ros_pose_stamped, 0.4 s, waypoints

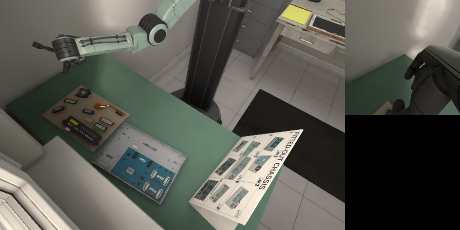R 616 -418 203, 15 -39 -91, -92 -38 2, 29, tips 22 23 128, 22 90 130, 8 52 89, -13 48 80. Base. Camera 991 291 836, -52 -24 -82, -51 86 7
pose: {position: {x: 0.6159, y: -0.4181, z: 0.2030}, orientation: {x: 0.814, y: -0.541, z: 0.173, w: 0.126}}
gripper: {position: 0.0295}
thumb: {thumb_x: 0.0221, thumb_y: 0.0226, thumb_z: 0.1284}
index: {index_x: 0.0218, index_y: 0.0901, index_z: 0.1304}
middle: {middle_x: 0.0075, middle_y: 0.0521, middle_z: 0.0893}
ring: {ring_x: -0.0131, ring_y: 0.0483, ring_z: 0.0801}
base: {forward: 0.0000, left: 0.0000, turn_left: 0.000}

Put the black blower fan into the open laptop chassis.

pose: {position: {x: 0.6156, y: -0.4181, z: 0.1077}, orientation: {x: 0.814, y: -0.541, z: 0.174, w: 0.126}}
gripper: {position: 0.0297}
thumb: {thumb_x: 0.0222, thumb_y: 0.0227, thumb_z: 0.1284}
index: {index_x: 0.0213, index_y: 0.0902, index_z: 0.1308}
middle: {middle_x: 0.0075, middle_y: 0.0520, middle_z: 0.0892}
ring: {ring_x: -0.0132, ring_y: 0.0487, ring_z: 0.0806}
base: {forward: -0.0002, left: 0.0000, turn_left: 0.000}
